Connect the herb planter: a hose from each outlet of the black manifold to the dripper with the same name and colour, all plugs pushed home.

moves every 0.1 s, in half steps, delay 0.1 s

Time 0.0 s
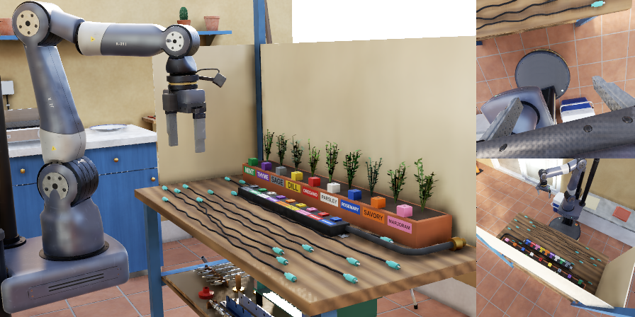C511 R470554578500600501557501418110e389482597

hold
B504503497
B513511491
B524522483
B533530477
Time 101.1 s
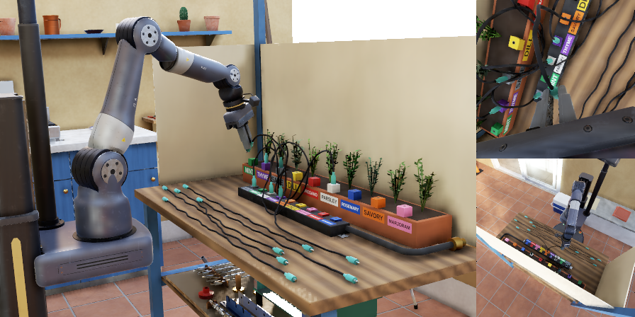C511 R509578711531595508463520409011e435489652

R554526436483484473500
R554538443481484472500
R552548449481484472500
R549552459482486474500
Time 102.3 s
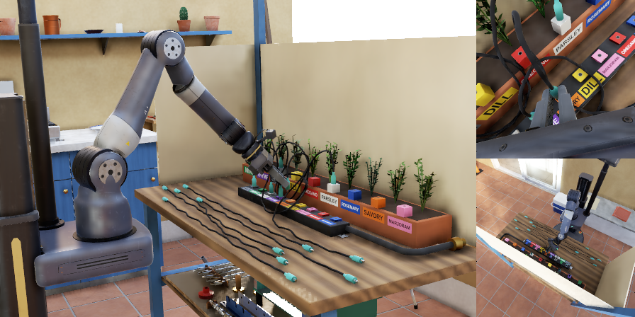C511 R534605693570571497494501400011e450499660

R505510496
R504504498
R501500498
hold
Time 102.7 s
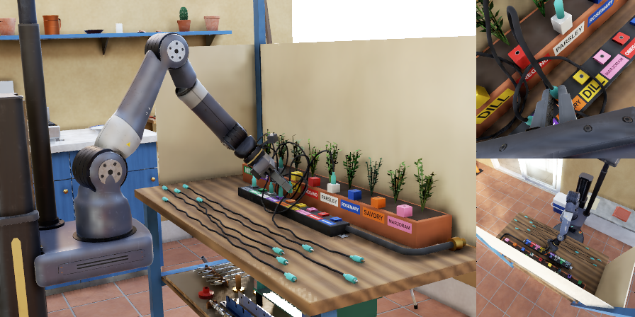C511 R535607693570571496495500400011e452500661

hold
hold
hold
R498500499
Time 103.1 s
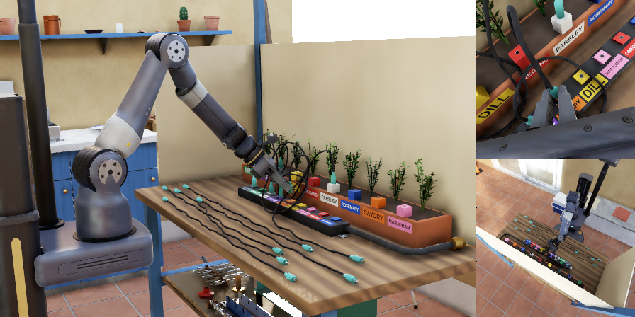C511 R535607693570571496495500400011e452500661

hold
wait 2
R498508499504502498500
R500516500506504499500
R500516500
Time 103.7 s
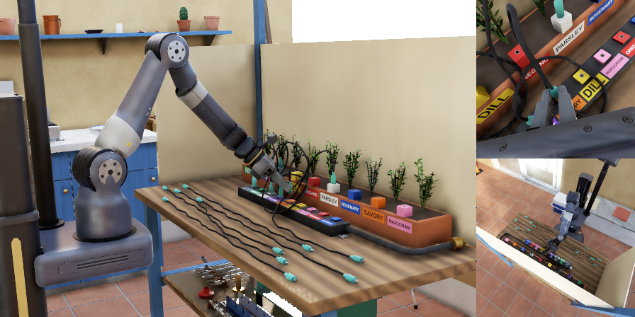C511 R535608693571570497494502400011e453501662

R498514499
R497518498502500501500
R498524499502500504500
R497534498500500507500
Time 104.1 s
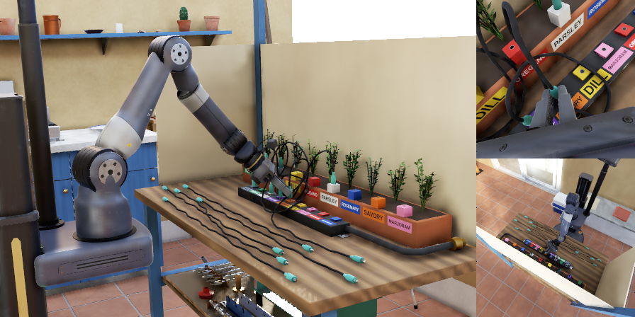C511 R535611693571570497493503400011e454502663

R496542499500500510500
R497540500502498511500
R496538499502498511500
R496540499
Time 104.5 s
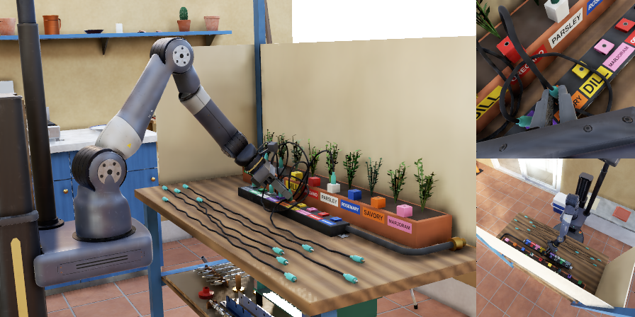C511 R535613693570571497492503400011e455503663

R496536499
R496526499500500507500
R496514499500500503500
R497504500
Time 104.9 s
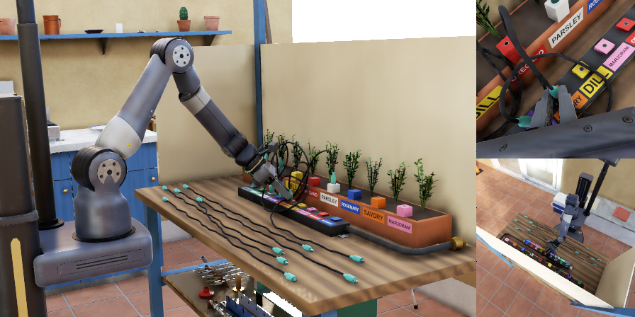C511 R535613693570571496492502400012e455503663

R497498500500500500500
R497496500
hold
hold
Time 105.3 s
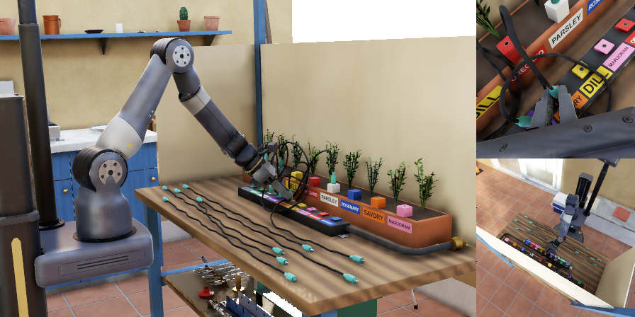C511 R535613693570571496492502400012e455503663

hold
R498498499
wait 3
R498498499500500500510
R498498499500500500508
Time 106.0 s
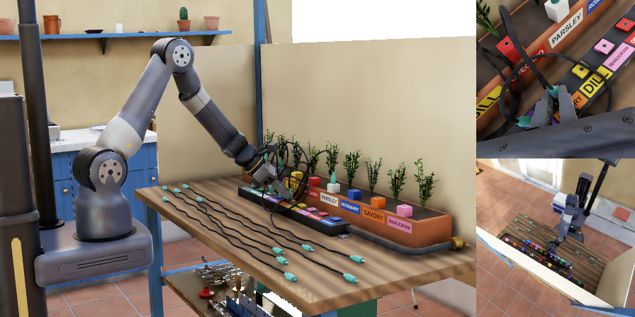C511 R535613693570571496492502400012e455503663

hold
hold
R497498498
R488486499
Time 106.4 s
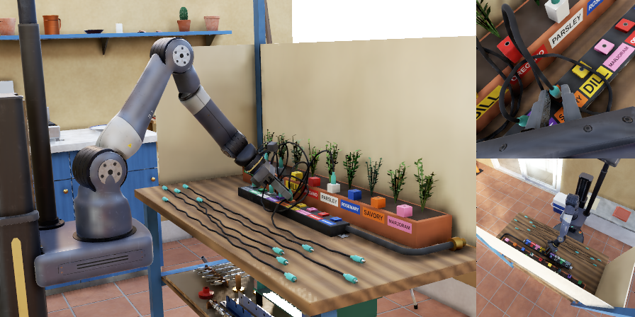C511 R535613693570571496492502400020e454503663

R478472499500498500500
R467460501492494501500
R458450499482488501500
R455442497474484501500
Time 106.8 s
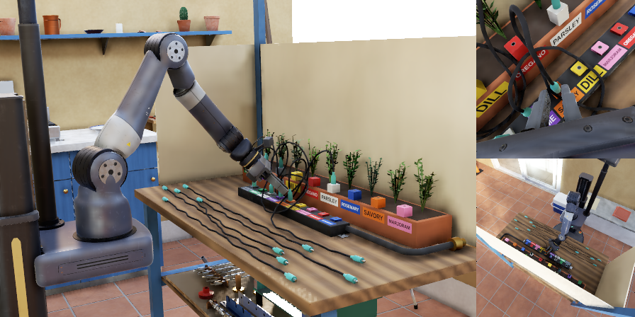C511 R530606693570571495496498400020e447497660

R460440491470482503500
R468438479468482504500
R479440468466480505500
R496446455466480505500
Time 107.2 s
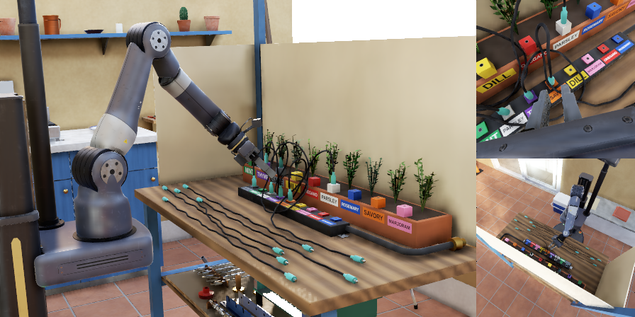C511 R522593690570571489510475404020e437491654

R507452443466482505500
R515460439468482507500
R518466434469480509500
R522472432469480509500
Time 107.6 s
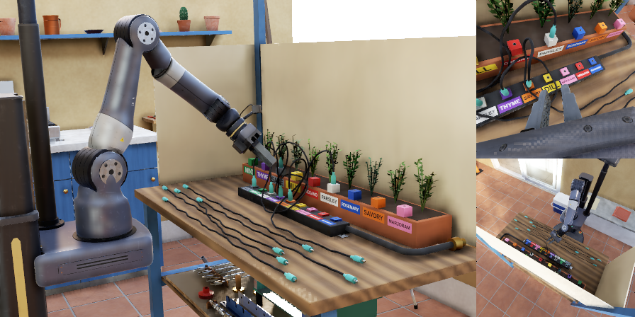C511 R524583678568571482525454415020e433487646

R525476432467480508500
R525482432469480509500
R525486432469482512500
R526490430469482512500
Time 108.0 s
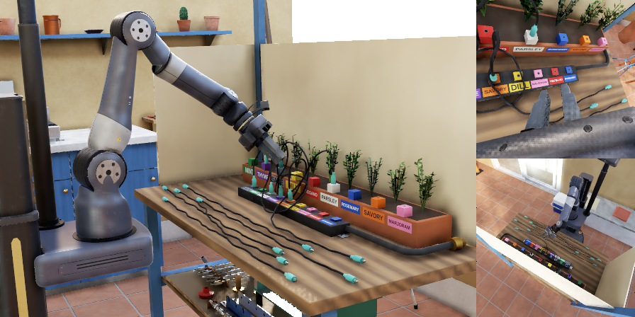C511 R529579663566571475541438433020e433486641

R526492430469480512500
R524496429469480512500
R524498429471482513500
R523502430469482515500
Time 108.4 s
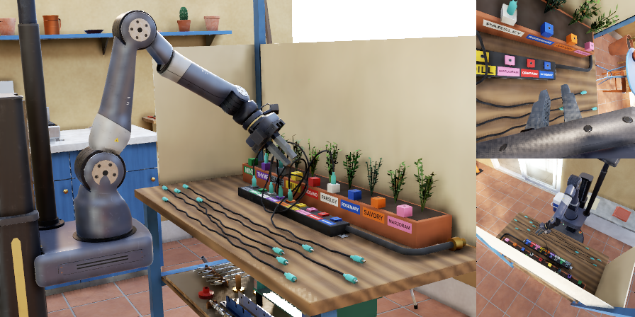C511 R535577648564571469556430456020e436486638

R523506430469480515500
R525508432471480516500
R525510432473482517500
R525512432473482517500
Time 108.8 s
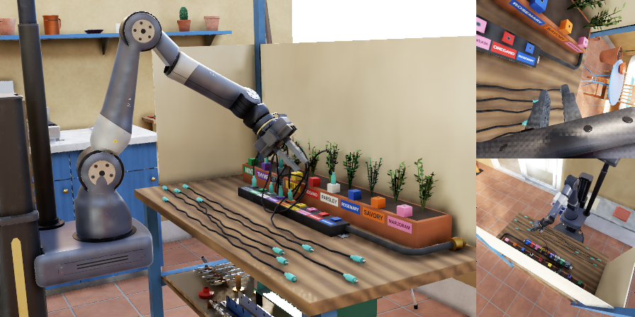C511 R541579633560571462570431481020e441488635

R523516430472480519500
R523520435473480520500
R523524435474482518500
R523526438474482518500
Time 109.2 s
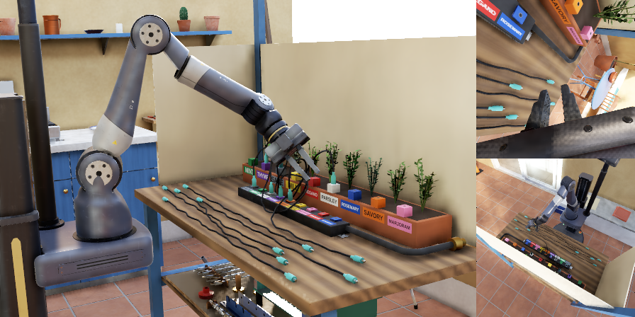C511 R546583618556571456580441506020e448491632

R522530439475480521500
R521536441476480522500
R521540444476482522500
R520546448476480522500
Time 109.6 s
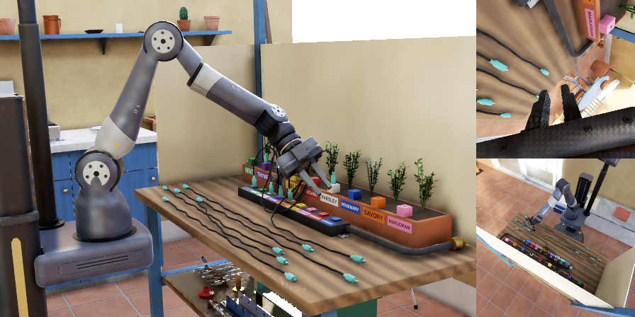C511 R552591605551571451586457528020e458496629

R520550452478480524500
R519554457478480524500
R518556461479482522500
R516556467481482523500
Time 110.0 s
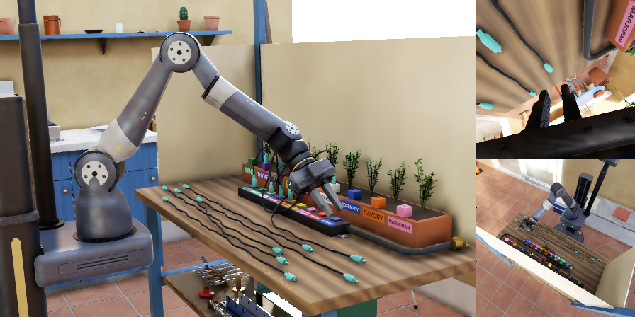C511 R556602595546571446586480547020e469504626

R513550475483484520500
R510542480487488515500
R506532485493492510500
R503520492496496505500
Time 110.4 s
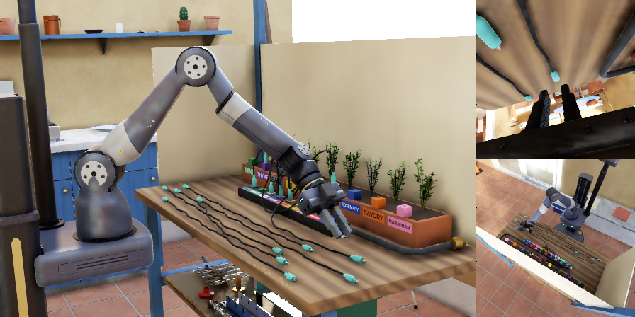C511 R559613589542571443582498557020e476511624

R502512497499498502500
hold
R498500499500500500500
hold
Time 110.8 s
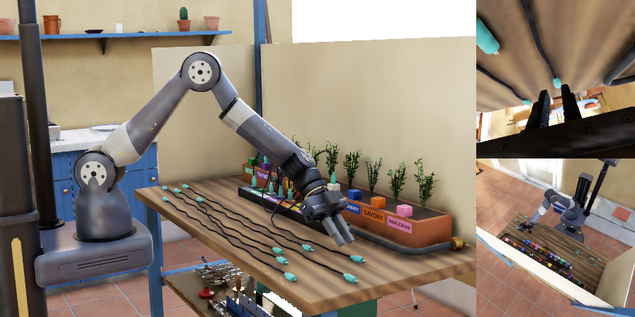C511 R560616588542571443581500559020e477513624

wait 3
R497498500
R496498502
hold
hold
R501502498
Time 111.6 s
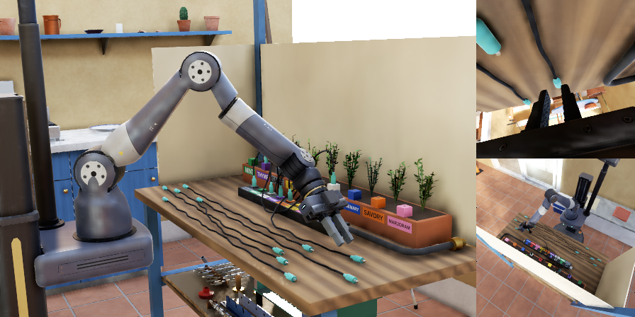C511 R560616589542571443581500559020e477513624

R511512488500504500500
R520524475500506500500
R521528471
R516526475500502500500
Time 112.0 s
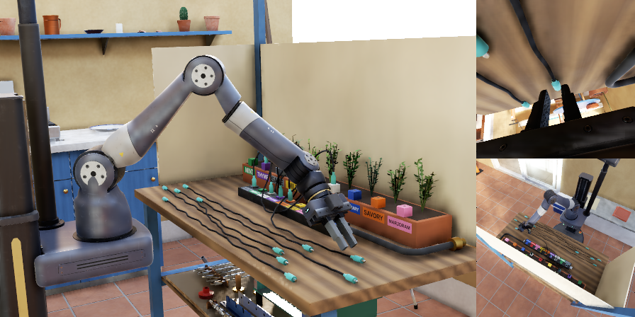C511 R563620585540571442583500556020e481518622

R511520481
R507514490
R504506495
hold
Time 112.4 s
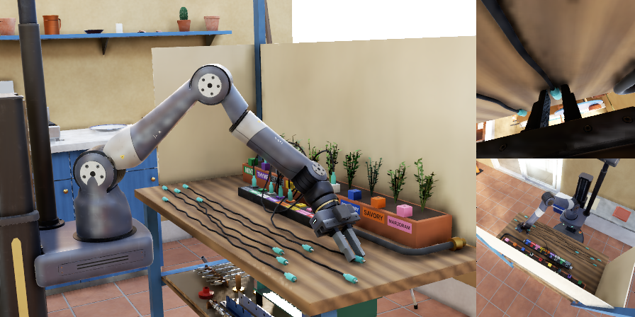C511 R565623582539571442583500556020e483521621

R500504497
R500504497500500500480
hold
hold
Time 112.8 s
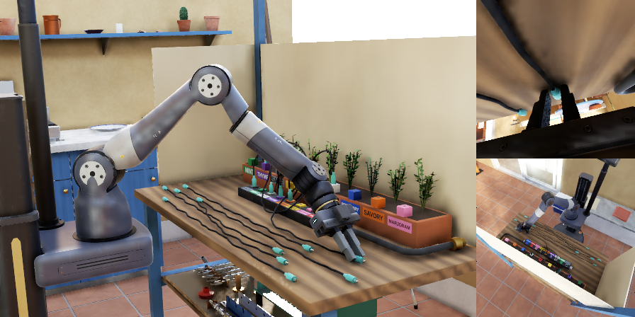C511 R565623582539571441583500556013e483521621

hold
R498496499
R498484499
R498468499505504496500
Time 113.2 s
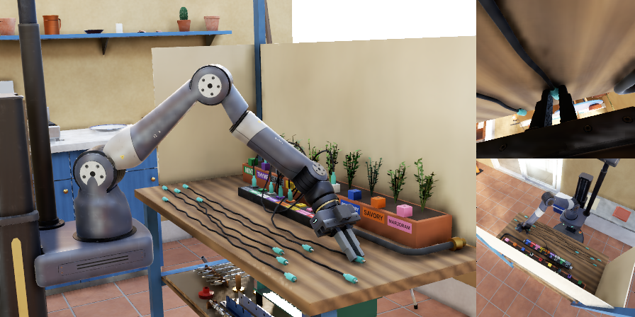C511 R566622582539571441583500556012e483520621

R497456500514512495500
R499452502522518494500
R500446503527520493500
R499446504529522494500
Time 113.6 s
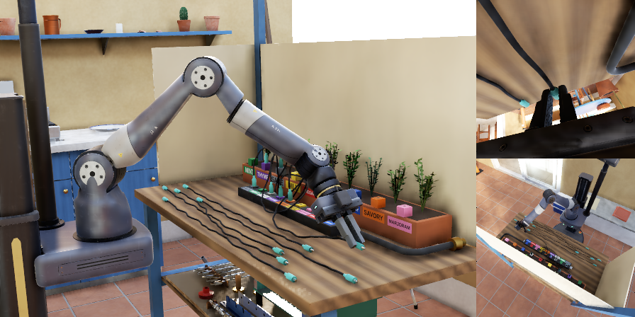C511 R566612582536577448589488545012e478514619

R500446510529522494500
R504446515529522491500
R505450521529522491500
R507450525530522492500
